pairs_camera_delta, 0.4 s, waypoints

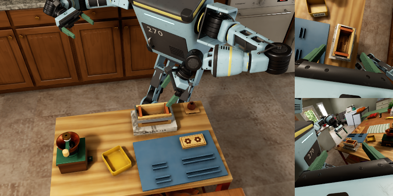R -304 -324 1353, 77 57 -28, -63 64 -45, 110. L 84 -15 1274, -50 66 57, -14 -70 70, 110. Base. Camera 1081, 0 -70 -71

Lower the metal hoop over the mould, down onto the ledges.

R: position x=+0 y=+0 z=+0 | L: position x=+15 y=-11 z=-8 rotation rx=+0.1 ry=+0.2 rz=+0.0 | base forward=+0 left=+0 turn_left=+0.0
